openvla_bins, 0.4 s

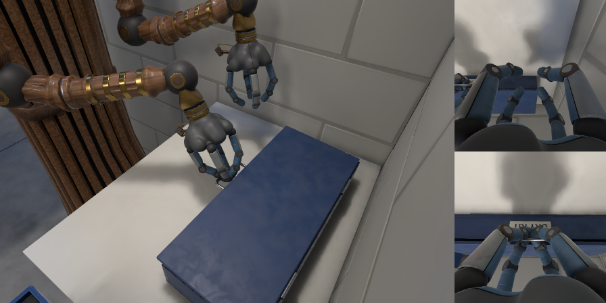R 1 64 775, 39 85 36, 92 -39 -9, 0, tips 0 -9 177, 7 3 177, 1 9 175, -9 0 176. L 81 -168 907, 15 80 57, -13 -56 82, 49, tips 0 34 179, 35 0 179, 0 -35 179, -35 0 179. Base. Camera 667, 1 -73 -68

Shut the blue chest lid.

128 130 129 129 129 127 0 128 121 132 137 128 134 128 136 134 119 128 134 128 128 128 128 128 128 64 128 128 128 128 128 128 128 128 128 128 128 128 128 128 128
